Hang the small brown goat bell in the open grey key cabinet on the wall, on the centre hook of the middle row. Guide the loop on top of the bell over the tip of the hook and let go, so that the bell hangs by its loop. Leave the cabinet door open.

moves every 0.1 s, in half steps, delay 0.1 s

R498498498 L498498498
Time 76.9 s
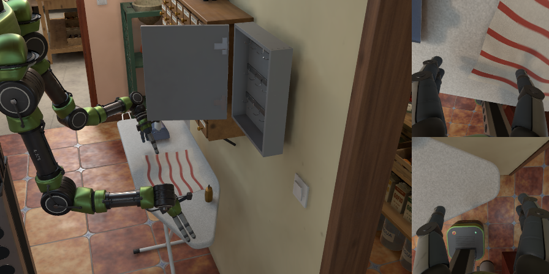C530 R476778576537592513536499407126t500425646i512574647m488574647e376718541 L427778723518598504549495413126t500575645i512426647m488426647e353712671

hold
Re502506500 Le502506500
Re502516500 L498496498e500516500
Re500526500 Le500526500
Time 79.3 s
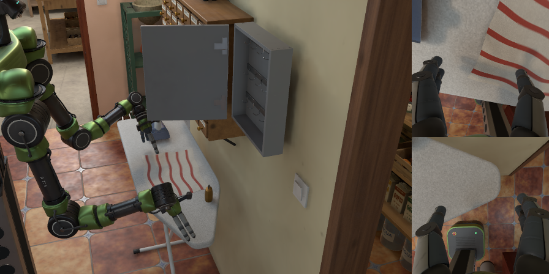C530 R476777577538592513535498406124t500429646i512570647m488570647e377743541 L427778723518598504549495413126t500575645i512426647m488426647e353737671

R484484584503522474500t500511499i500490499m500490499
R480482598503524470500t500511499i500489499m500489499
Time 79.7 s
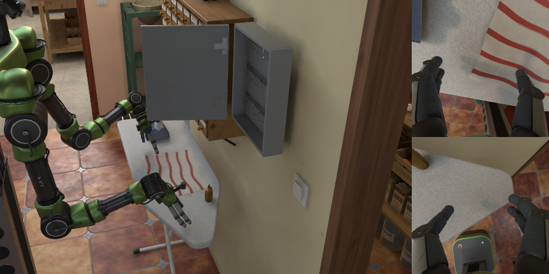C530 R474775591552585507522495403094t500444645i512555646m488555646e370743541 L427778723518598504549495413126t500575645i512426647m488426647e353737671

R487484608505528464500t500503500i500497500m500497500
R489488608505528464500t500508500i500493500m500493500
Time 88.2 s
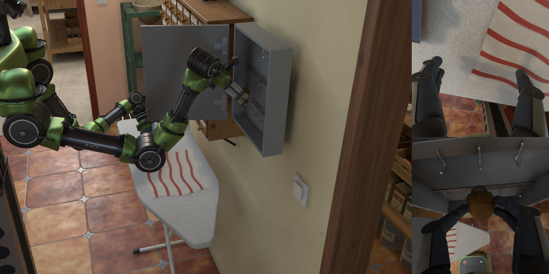C530 R527650591566572521531499405045t500469645i512531647m488531647e451683555 L427778723518598504549495413126t500575645i512426647m488426647e353737671

hold
hold
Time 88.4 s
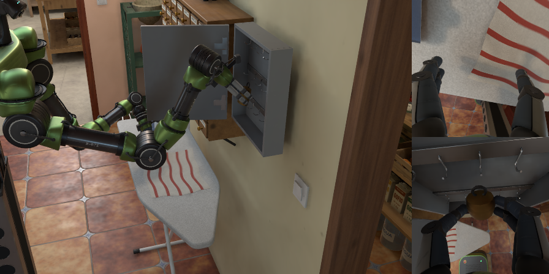C530 R528649592566572521532499405045t500469645i512531647m488531647e451682555 L427778723518598504549495413126t500575645i512426647m488426647e353737671

hold
hold
R496498498
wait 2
R500494498498500504500
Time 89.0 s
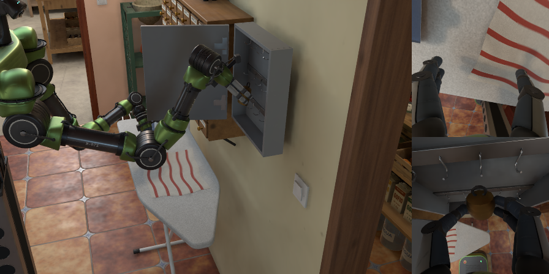C530 R528649592566572521531499405045t500469645i512531647m488531647e451682555 L427778723518598504549495413126t500575645i512426647m488426647e353737671

R506490496496500506500
R510488496496500508500
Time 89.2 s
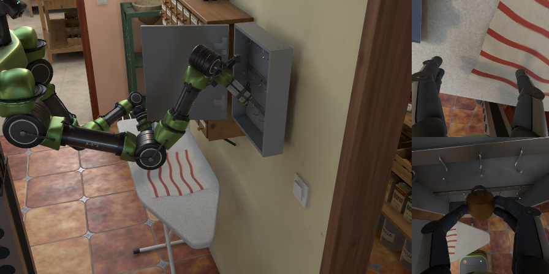C530 R528649592566572521531499405045t500469645i512531647m488531647e451681555 L427778723518598504549495413126t500575645i512426647m488426647e353737671

R512490496496500506500
R512492498t500509499i500491498m500491498
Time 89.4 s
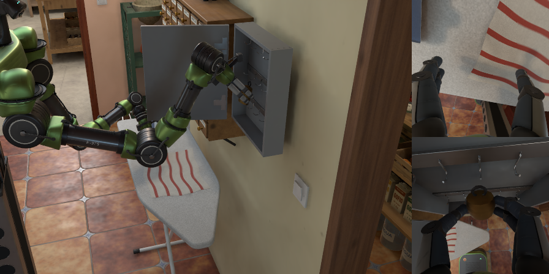C530 R529648592563575520532498405045t500469645i512531647m488531647e453678555 L427778723518598504549495413126t500575645i512426647m488426647e353737671

R512496500
R510500502
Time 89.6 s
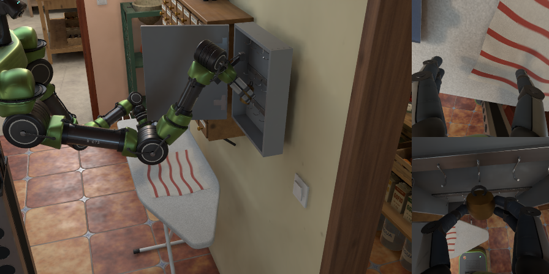C530 R530648591563575519532498405045t500469645i512531647m488531647e453677555 L427778723518598504549495413126t500575645i512426647m488426647e353737671

R508502502
R508504502
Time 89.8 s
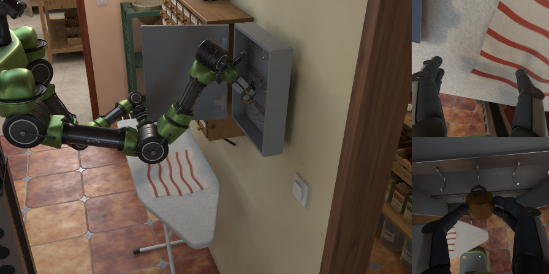C530 R532648592563575519532498405045t500469646i512530647m488530647e453676555 L427778723518598504549495413126t500575645i512426647m488426647e353737671

R508506502
R508506502
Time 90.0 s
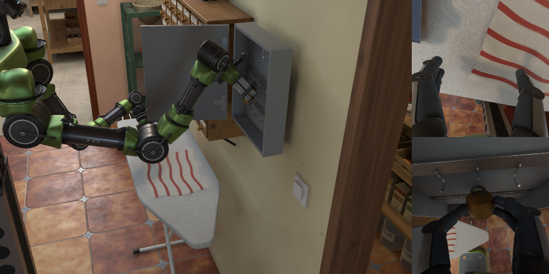C530 R532648592563576519532498405045t500468646i512530646m488530646e453676555 L427778723518598504549495413126t500575645i512426647m488426647e353737671

R508508504502500496500
R510508504504500488500
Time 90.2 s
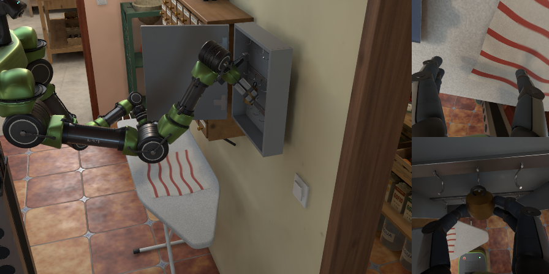C530 R533649592563575519532498405045t500468646i512530646m488530646e453676555 L427778723518598504549495413126t500575645i512426647m488426647e353737671

R510510504507500478500
R510510502509500472500
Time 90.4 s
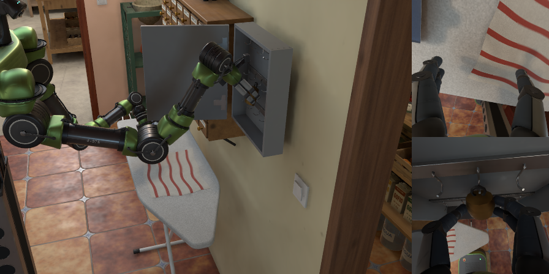C530 R535650593565573520531498405045t500468646i512530646m488530646e452679555 L427778723518598504549495413126t500575645i512426647m488426647e352737671

R510510502509500470500
R508508502509500472500
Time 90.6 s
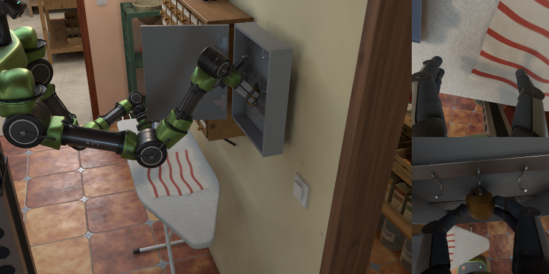C530 R536651593570568522531498405045t500468646i512530646m488530646e451681555 L427778723518598504549495413126t500575645i512426647m488426647e352737671

R506506500507500478500
R502502500
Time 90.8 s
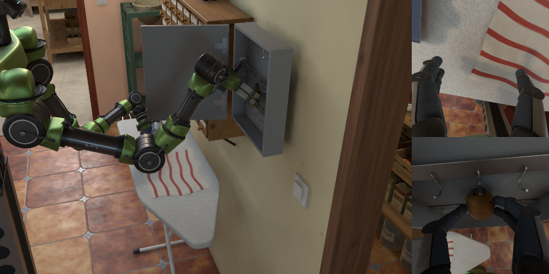C530 R537651594575561523531498405045t500469646i512530646m488530646e450686555 L427778723518598504549495413126t500575645i512426647m488426647e353737671

R500500500502500494500
hold
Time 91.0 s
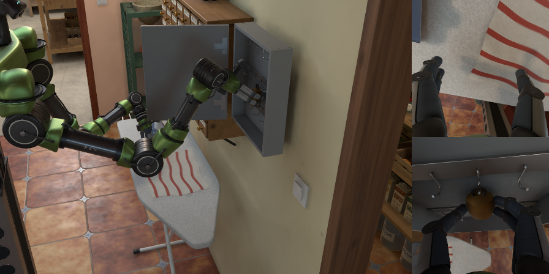C530 R538652594579557524531498405045t500469646i512530646m488530646e448689554 L427778723518598504549495413126t500575645i512426647m488426647e353737671

hold
hold
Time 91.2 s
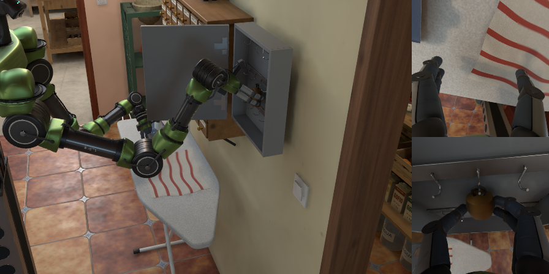C530 R538652594579556524531498405045t500469646i512530646m488530646e448689554 L427778723518598504549495413126t500575645i512426647m488426647e353737671

Rt500507499i500494499m500494499
Rt500502500i500498500m500498500
Rt500499500i500501500m500501500
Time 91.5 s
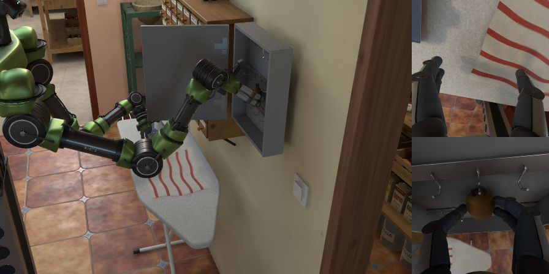C530 R538652594579556524531498405045t500468646i512531647m488530647e448689554 L427778723518598504549495413126t500575645i512426647m488426647e353737671

Rt500498500i500502500m500502500
Rt500497500i500503500m500503500
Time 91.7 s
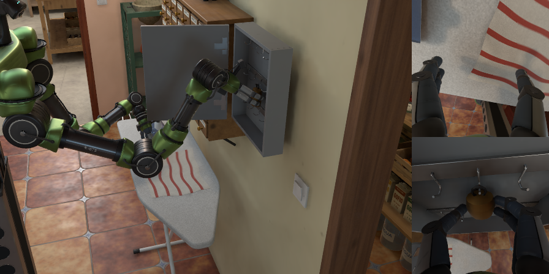C530 R538652594579556525531498405048t500467646i512532647m488532647e448689554 L427778723518598504549495413126t500575645i512426647m488426647e353737671

Rt500496500i500504500m500504500
Rt500489500i500510500m500510500
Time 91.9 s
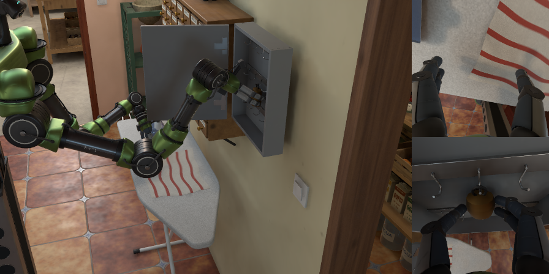C530 R538652594579556524531498405050t500466646i512533647m488533647e448689554 L427778723518598504549495413126t500575645i512426647m488426647e353737671

Rt500491500
Rm500507500
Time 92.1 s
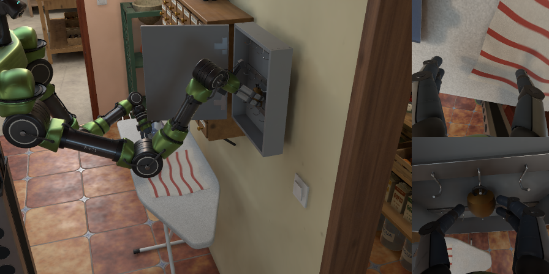C530 R538652594579556524531498405065t500458646i512540647m488540647e448689554 L427778723518598504549495413126t500575645i512426647m488426647e353737671

hold
R494498496t500496500i500504500m500504500
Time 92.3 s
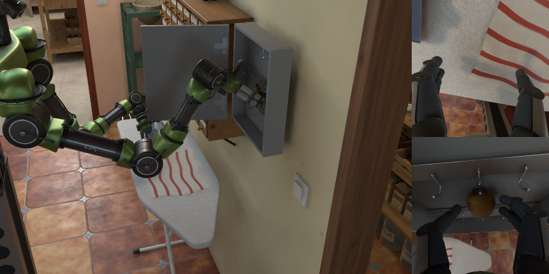C530 R538652594579556524531498405068t500457646i512542647m488542647e448689554 L427778723518598504549495413126t500575645i512426647m488426647e353737671

R480498492t500488500i500512500m500512500
R462500487t500488500i500513500m500513500
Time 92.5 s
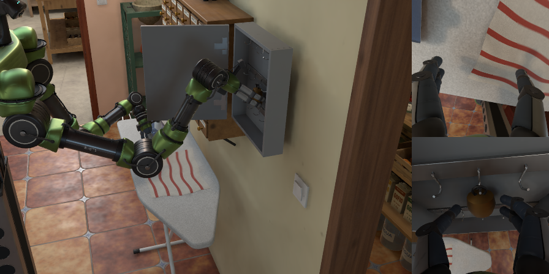C530 R537652594579556524531498405072t500455646i512544647m488544647e448689554 L427778723518598504549495413126t500575645i512426647m488426647e353737671

R438500479
R419502472
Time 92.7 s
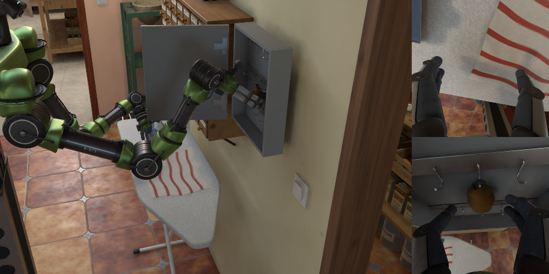C530 R534652593579556524531498405090t500446646i512553647m488553647e448690554 L427778723518598504549495413126t500575645i512426647m488426647e353737671

R401508466
R393512464
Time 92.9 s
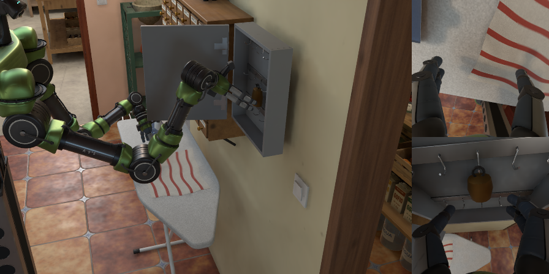C530 R527652591579556524531498405094t500444646i512555647m488555647e446694553 L427778723518598504549495413126t500575645i512426647m488426647e353737671

R393514464
R399514466
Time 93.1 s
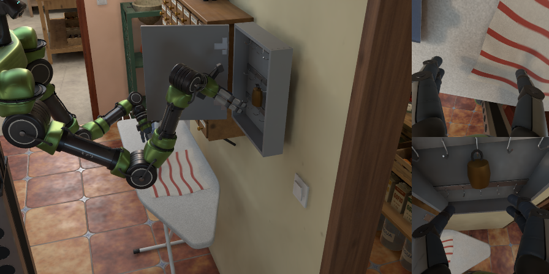C530 R516654587579556524531498405094t500444646i512556647m488556647e442701551 L427778723518598504549495413126t500575645i512426647m488426647e353737671

R419512474
R440510479
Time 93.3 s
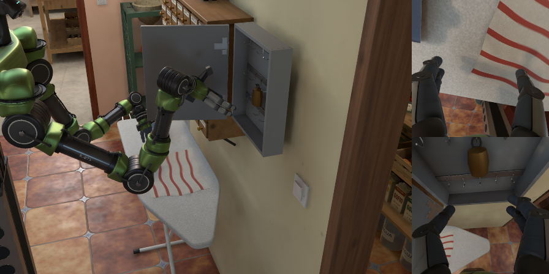C530 R509655585579556524531498405094t500444646i512556647m488556647e440704550 L427778723518598504549495413126t500575645i512426647m488426647e353737671

R466504487
R482502492
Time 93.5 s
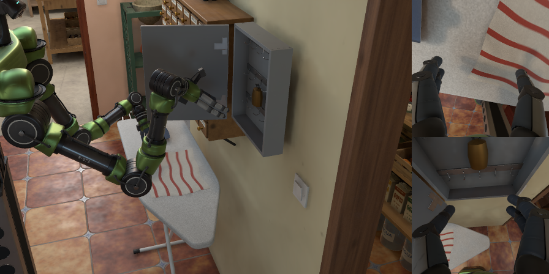C530 R505656583579556524531498405094t500444646i512556647m488556647e439705549 L427778723518598504549495413126t500575645i512426647m488426647e353737671

hold
hold
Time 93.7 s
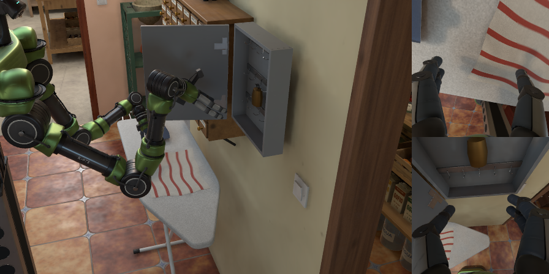C530 R504656583579556524531498405094t500444646i512556647m488556647e439706549 L427778723518598504549495413126t500575645i512426647m488426647e353737671

hold
hold
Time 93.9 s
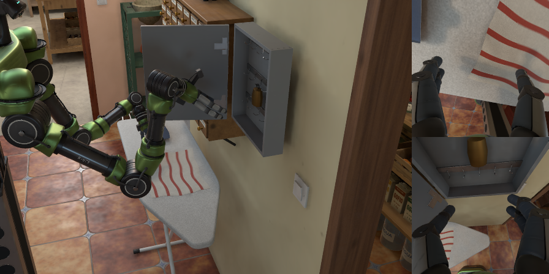C530 R504656583579556524531498405094t500444646i512556647m488556647e439706549 L427778723518598504549495413126t500575645i512426647m488426647e353737671

hold
hold
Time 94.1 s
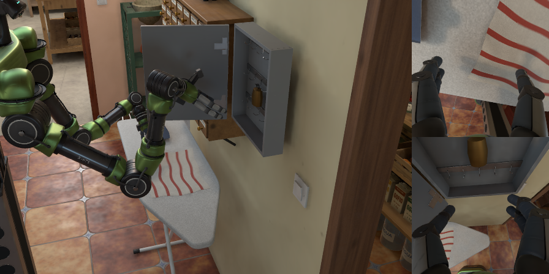C530 R504656583579556524531498405094t500444646i512556647m488556647e439706549 L427778723518598504549495413126t500575645i512426647m488426647e353737671

hold
hold
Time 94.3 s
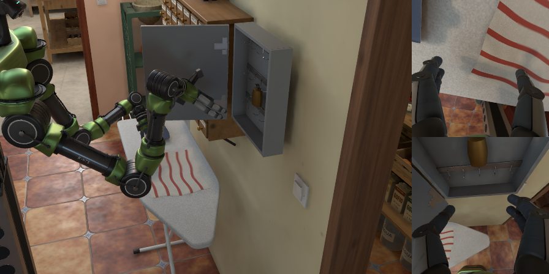C530 R504656583579557524531498405094t500444646i512556647m488556647e439706549 L427778723518598504549495413126t500575645i512426647m488426647e353737671

hold
hold
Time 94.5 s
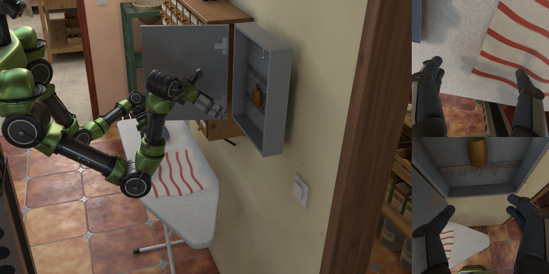C530 R504656583579557524531498405094t500444646i512556647m488556647e439706549 L427778723518598504549495413126t500575645i512426647m488426647e353737671

done
